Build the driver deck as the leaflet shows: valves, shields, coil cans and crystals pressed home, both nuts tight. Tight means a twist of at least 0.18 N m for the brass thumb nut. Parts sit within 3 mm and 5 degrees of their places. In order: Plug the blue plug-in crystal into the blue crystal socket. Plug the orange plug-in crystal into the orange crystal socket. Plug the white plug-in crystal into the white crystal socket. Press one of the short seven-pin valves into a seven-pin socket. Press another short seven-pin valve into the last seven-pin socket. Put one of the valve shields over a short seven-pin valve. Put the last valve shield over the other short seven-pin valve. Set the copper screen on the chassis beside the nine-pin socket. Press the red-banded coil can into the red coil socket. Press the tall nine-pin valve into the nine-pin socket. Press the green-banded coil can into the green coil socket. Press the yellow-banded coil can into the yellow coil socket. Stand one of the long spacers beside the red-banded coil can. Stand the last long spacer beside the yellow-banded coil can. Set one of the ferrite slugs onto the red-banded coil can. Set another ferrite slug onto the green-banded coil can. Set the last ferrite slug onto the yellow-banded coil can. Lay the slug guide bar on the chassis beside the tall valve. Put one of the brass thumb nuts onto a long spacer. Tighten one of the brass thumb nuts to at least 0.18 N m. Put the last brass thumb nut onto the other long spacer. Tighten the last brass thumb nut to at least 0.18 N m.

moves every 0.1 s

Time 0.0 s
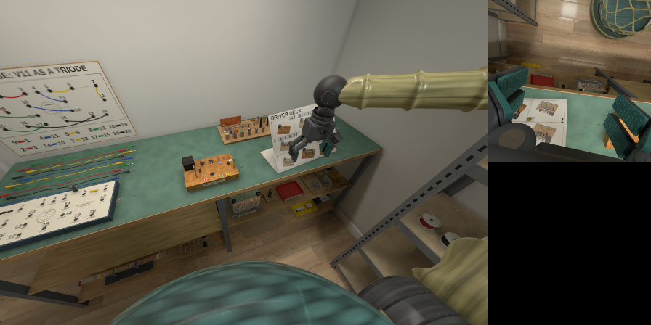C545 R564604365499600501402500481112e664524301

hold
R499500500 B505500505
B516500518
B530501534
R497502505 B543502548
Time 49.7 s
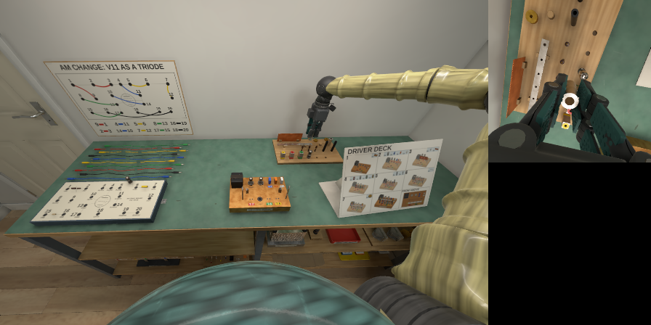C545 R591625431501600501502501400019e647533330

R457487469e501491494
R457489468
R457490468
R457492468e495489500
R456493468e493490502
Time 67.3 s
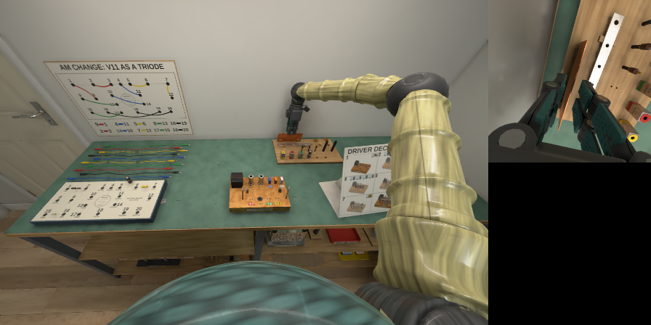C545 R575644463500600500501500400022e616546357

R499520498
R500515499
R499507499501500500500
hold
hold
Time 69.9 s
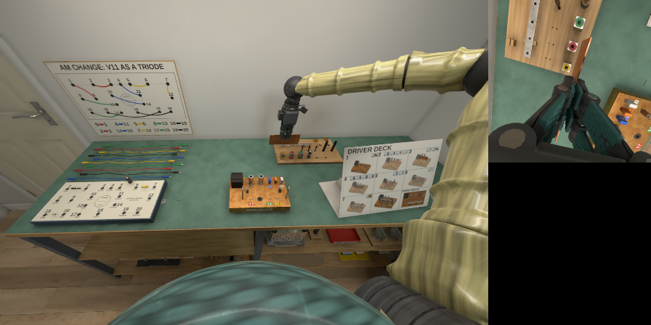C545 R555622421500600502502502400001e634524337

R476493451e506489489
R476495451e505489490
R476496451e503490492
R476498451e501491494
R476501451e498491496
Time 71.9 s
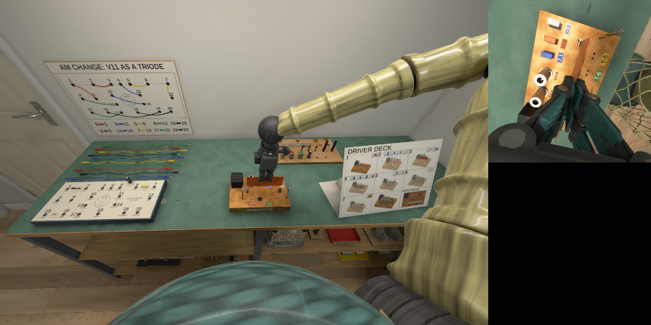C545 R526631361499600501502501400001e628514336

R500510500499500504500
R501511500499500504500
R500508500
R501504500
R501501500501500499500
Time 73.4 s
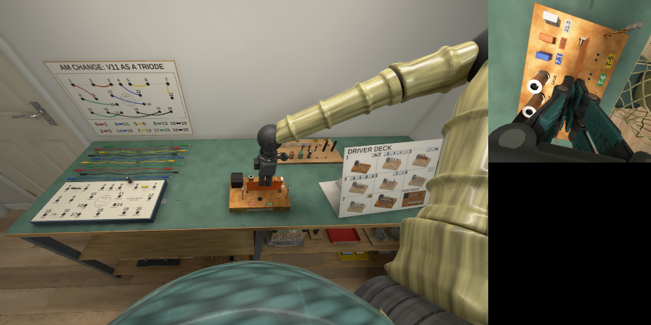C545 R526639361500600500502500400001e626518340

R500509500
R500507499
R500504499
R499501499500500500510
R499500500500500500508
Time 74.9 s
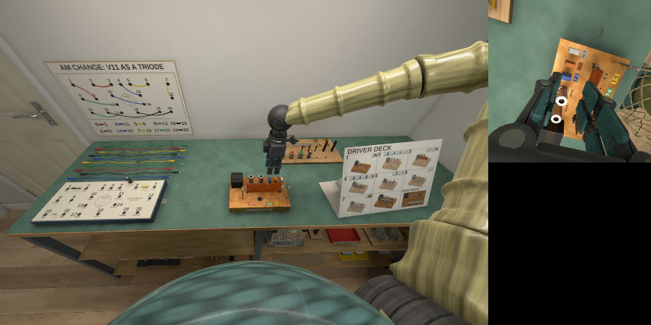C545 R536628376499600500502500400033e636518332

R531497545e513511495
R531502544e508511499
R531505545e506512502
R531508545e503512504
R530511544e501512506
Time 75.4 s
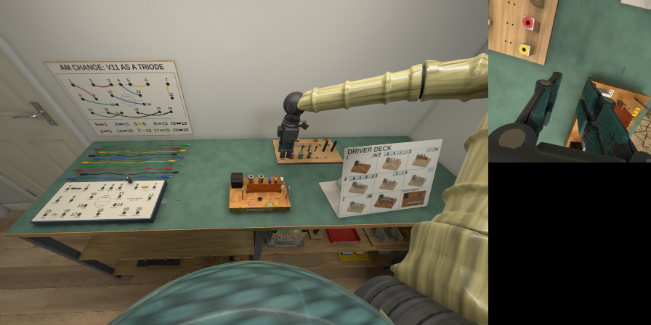C545 R554629401499600499502499400033e641525332

R530515543e498514509
R529518542e497514510
R527524539e495516512
R523527533e494517513
R514525522e494514511
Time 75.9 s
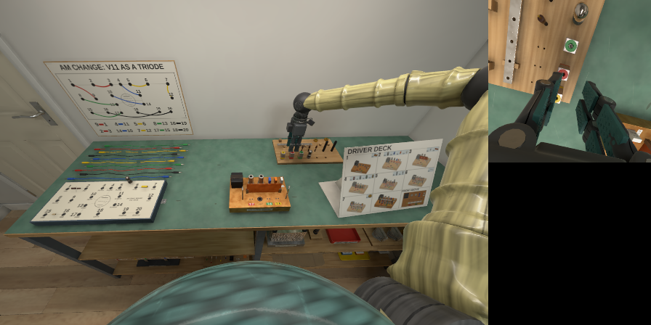C545 R569640422499600499502499400033e639534338

R506520511e495509508
R501511503e498503503
R499503500501500499500e500502501
Re500501500
hold
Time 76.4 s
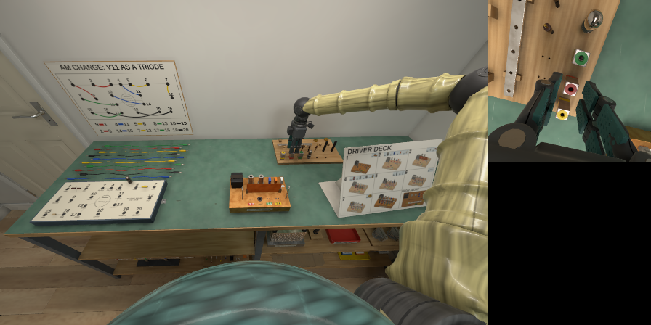C545 R571645425500600500502500400033e638536340

R500501499
R500508498
R500515498501501500500
R499518499
R499516499501500501500
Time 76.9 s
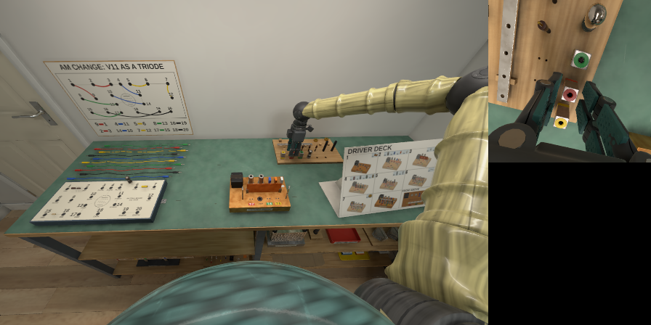C545 R571651425500600500501500400033e637538341

R499509499
hold
hold
R500499500500500500467
hold
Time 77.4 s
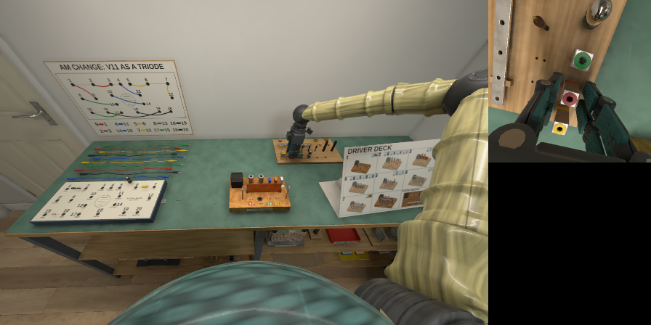C545 R571653425499600501502501400032e637539341

hold
R499500499
R499498499
R499490499
R498479499e504492494
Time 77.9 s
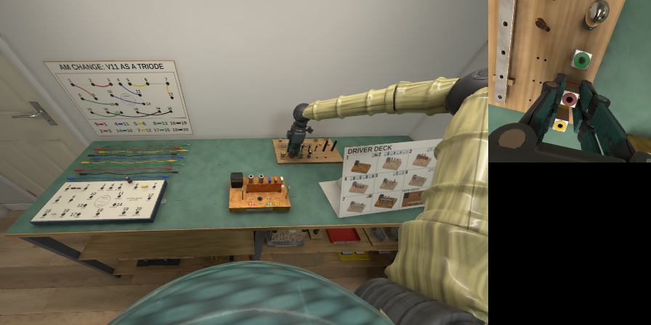C545 R571650425499600501502501400021e637538340

R493467492e506488491
R487458485e506482488
R481458477e504479487
R476462471e503480487
R472467466e501481489
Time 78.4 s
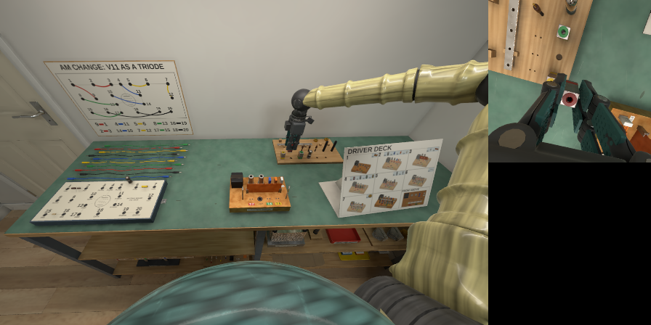C545 R562630413499600502502502400021e641529334

R470471464e500482491
R469475461e497483493
R467479460e496484494
R466482460499500500500e493484496
R466485459e491484498
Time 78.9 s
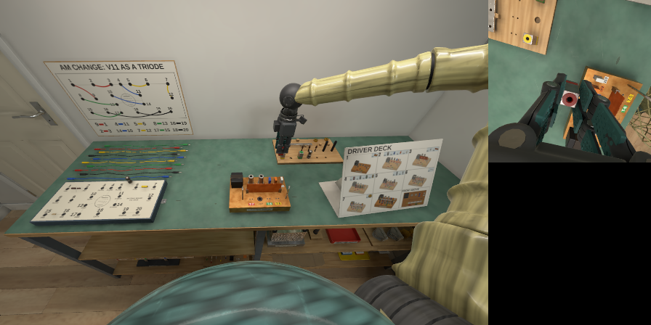C545 R545618392500600502502502400021e639519330

R465488458e489484500
R465492457e486485503
R465497457e483485505
R465502458e480487507
R465508458e476489511
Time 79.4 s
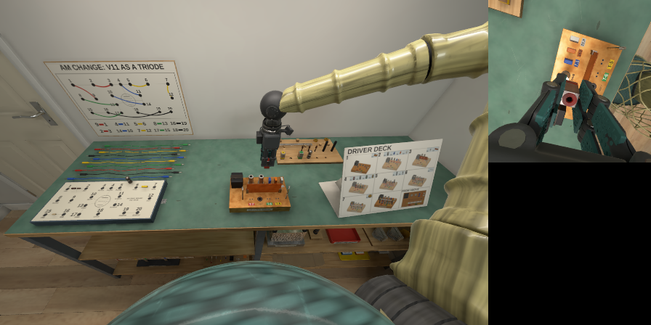C545 R526616369500600501502501400021e631510331

R467515459e472491514
R470524463e470495518
R474532469e469501522
R482534478e473506521
R489532487e480510518
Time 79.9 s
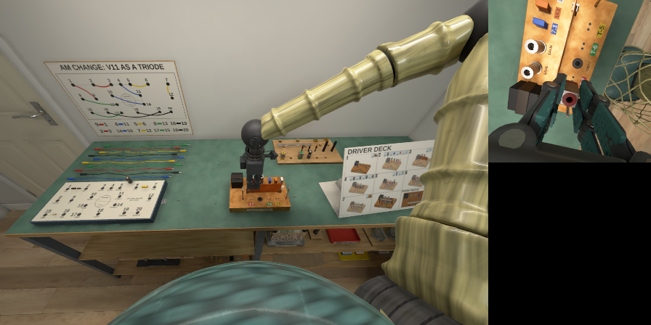C545 R513631353500600501502501400021e615508341

R495526493e487510513
R498518497e492508509
R499512498e495506506
R499508499e496504504
Re498501501
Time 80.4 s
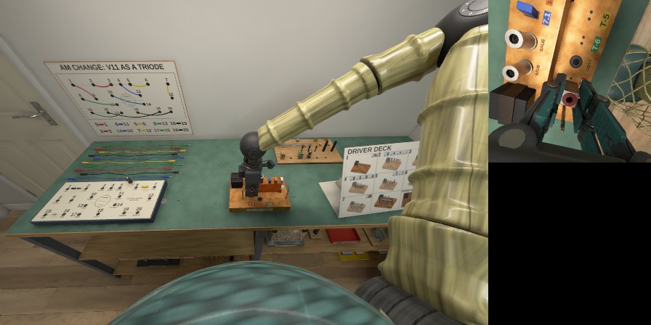C545 R512640352499600500502500400021e610512346

R500501500
hold
hold
R500506499500499499500
R501512499
R501513500e499509506
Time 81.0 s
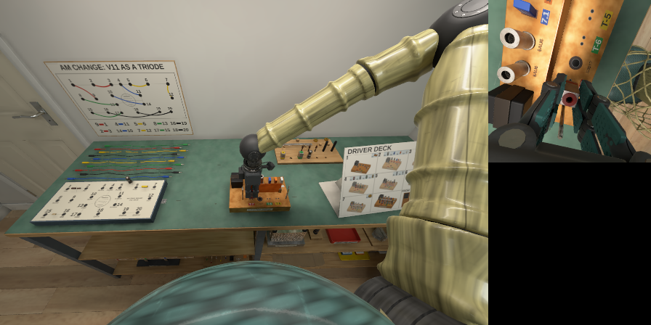C545 R512641352500600500503500400021e608513347

R500510500e501508505
R500508499e499505504
R500509499e497504504
R500512500e496505505
R500513500499500500500e496506505
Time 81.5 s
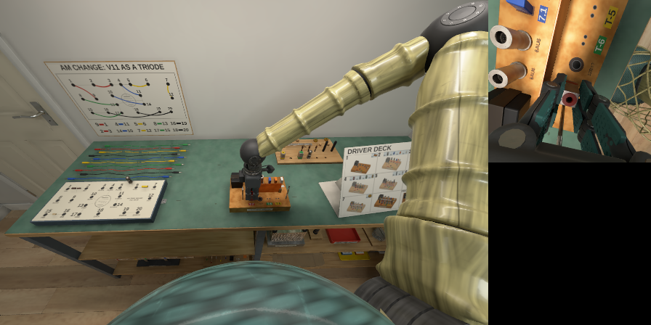C545 R512646352500600501503501400022e608515350

hold
hold
R500504500
R500499500500500500510
R500498500500500500507
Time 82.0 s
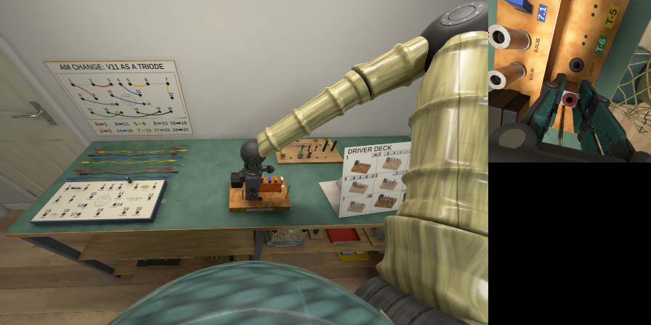C545 R512646352500600500503501400022e608515349

hold
R500499499
R500498499
R500490500
R501479501
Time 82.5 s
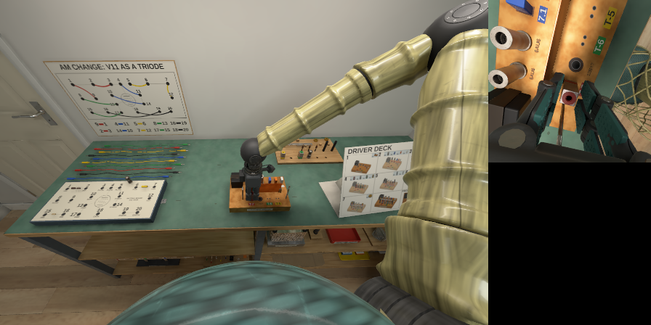C545 R512645351500600500503500400029e608514348

R507470507e520489484
R515467514e530494480
R527471524e537499477
R535478531499500500504e541504476
R538484534e538509478
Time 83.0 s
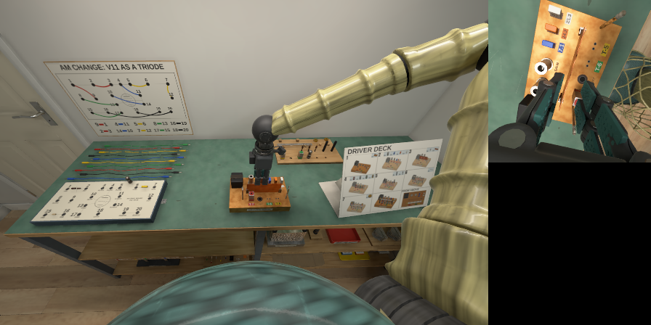C545 R523629362499600500503500400031e625512337

R540488536500500499500e533511481
R540491537e530512483
R541494536e526513485
R541497536e523513487
R541498537e519513489
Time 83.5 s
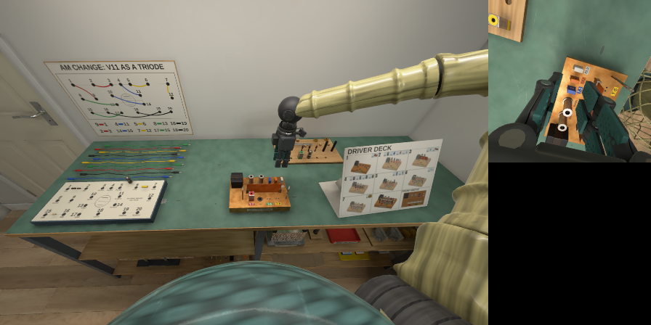C545 R546624381499600500503500400033e642519327

R541500537e516513491
R541502537e513513494
R541504537e510512496
R541505537e508512498
R541507537500501499500e506512500
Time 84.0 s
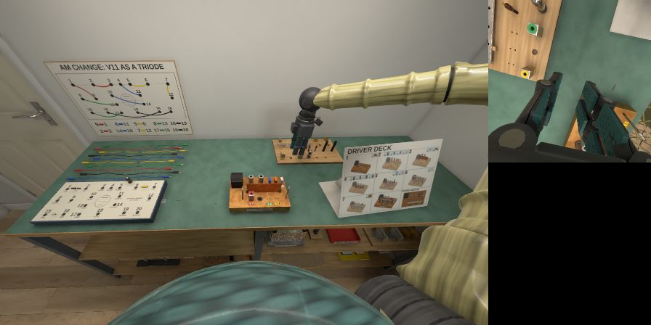C545 R568625401499600500503500400033e650526323

R540509536e504513503
R540513535e502513505
R539516535e500512507
R535522532e497513510
R530525528e496514511
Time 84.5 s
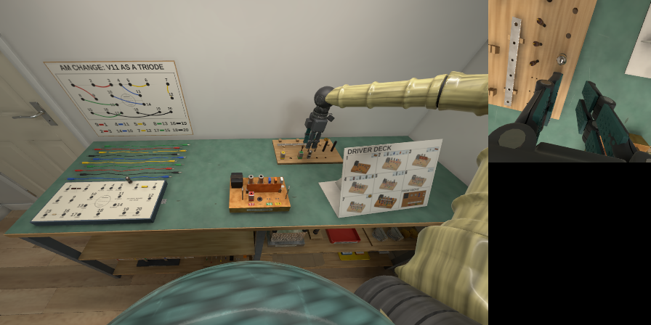C545 R588631419499600499502499400033e651533326

R520525518e496512510
R510520509e497508507
R502511503e498504504
R499503500501500499500e500502501
hold
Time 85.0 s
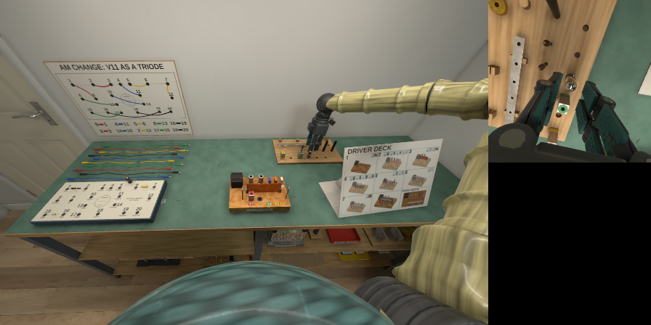C545 R596641426500600500502500400033e650537329

hold
R500506500
R500513500
R500519499501500500500
R500522499
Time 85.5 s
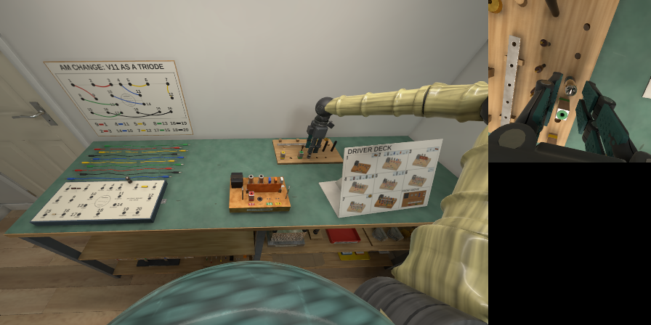C545 R596646426500600500502500400033e649539330

R500519499
R500514499
R499507499
hold
hold
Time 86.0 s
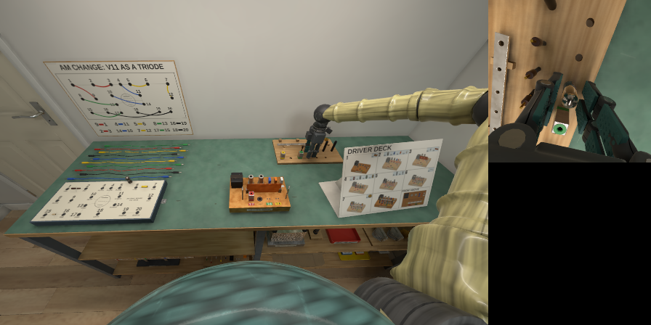C545 R596653425500600501502501400033e648541332

R500499500501500500468
hold
hold
hold
R499497500
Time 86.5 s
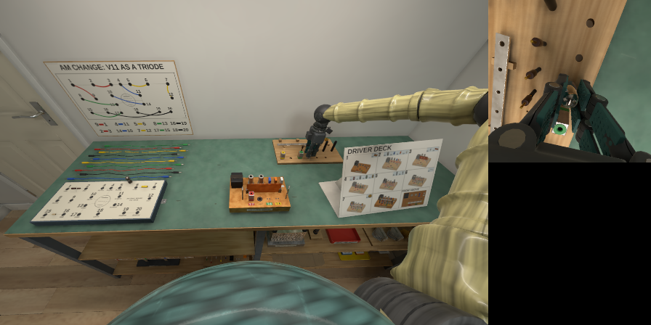C545 R596653425500600501502501400017e649541331

R499489500e503500497
R498479499
R494467494
R488458488
R479457480e506484486
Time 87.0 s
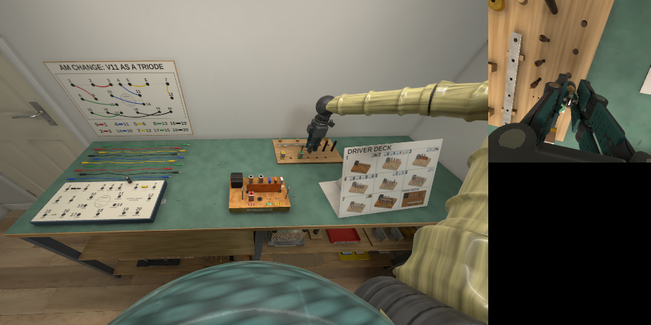C545 R594640423500600502502502400017e651536327

R473462474
R469468469
R466472467
R464476465e501488492
R463479464
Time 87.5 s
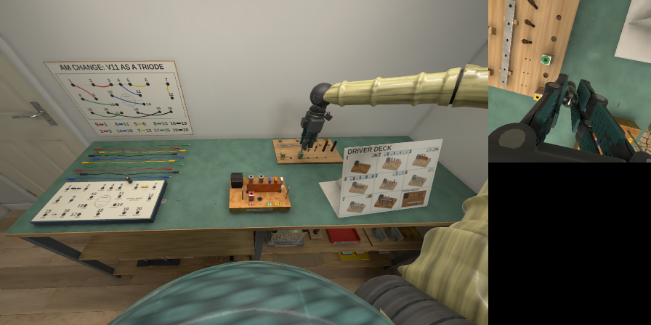C545 R577623407500600502502502400017e653528320

R463482463498499501500
R462485462
R461488462e493487500
R460490462e491488502
R461493461e488487504
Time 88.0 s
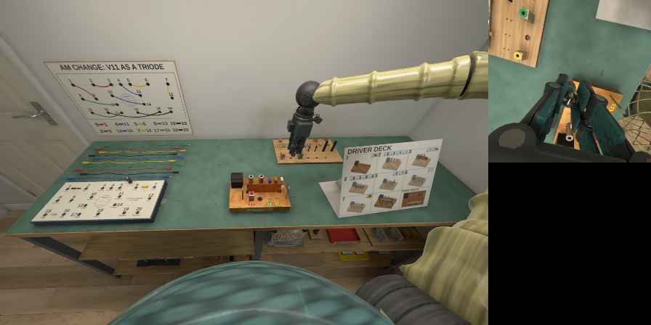C545 R557615387500600501503501400017e650520319

R461496461e485485506
R460500461e483485509
R460504461e479485512
R461510462e475487516
R463517463e473489519
